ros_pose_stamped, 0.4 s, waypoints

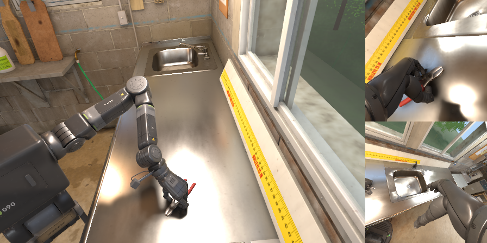R 299 42 1603, 0 0 -100, 100 0 0, 96, tips 15 -12 123, 21 106 124, 4 106 125, -13 107 122, -28 104 102. L 406 374 1026, 0 0 -100, -99 -15 0, 21, tips 17 -19 106, 17 -66 107, 6 -43 74, -10 -40 66, -21 -39 60. Camera 803 83 1789, -58 54 -61, 73 67 -9
right_pose: {position: {x: 0.2988, y: 0.0418, z: 1.6032}, orientation: {x: 0.707, y: 0.707, z: 0.001, w: 0.002}}
right_gripper: {position: 0.0960}
right_thumb: {thumb_x: 0.0149, thumb_y: -0.0120, thumb_z: 0.1231}
right_index: {index_x: 0.0211, index_y: 0.1056, index_z: 0.1242}
right_middle: {middle_x: 0.0039, middle_y: 0.1063, middle_z: 0.1253}
right_ring: {ring_x: -0.0126, ring_y: 0.1067, ring_z: 0.1216}
right_little: {little_x: -0.0282, little_y: 0.1043, little_z: 0.1022}
left_pose: {position: {x: 0.4063, y: 0.3739, z: 1.0255}, orientation: {x: -0.758, y: 0.652, z: -0.001, w: 0.002}}
left_gripper: {position: 0.0207}
left_thumb: {thumb_x: 0.0166, thumb_y: -0.0192, thumb_z: 0.1064}
left_index: {index_x: 0.0174, index_y: -0.0664, index_z: 0.1073}
left_middle: {middle_x: 0.0059, middle_y: -0.0434, middle_z: 0.0741}
left_ring: {ring_x: -0.0096, ring_y: -0.0404, ring_z: 0.0663}
left_little: {little_x: -0.0213, little_y: -0.0391, little_z: 0.0596}

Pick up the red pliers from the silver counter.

right_pose: {position: {x: 0.2982, y: 0.0419, z: 1.6033}, orientation: {x: 0.707, y: 0.707, z: 0.002, w: 0.001}}
left_pose: {position: {x: 0.4046, y: 0.3742, z: 1.0235}, orientation: {x: -0.758, y: 0.652, z: 0.001, w: 0.001}}
left_gripper: {position: 0.0007}
left_thumb: {thumb_x: 0.0176, thumb_y: -0.0407, thumb_z: 0.0994}
left_index: {index_x: 0.0206, index_y: -0.0480, index_z: 0.0972}
left_middle: {middle_x: 0.0059, middle_y: -0.0434, middle_z: 0.0711}
left_ring: {ring_x: -0.0096, ring_y: -0.0404, ring_z: 0.0633}
left_little: {little_x: -0.0203, little_y: -0.0391, little_z: 0.0565}
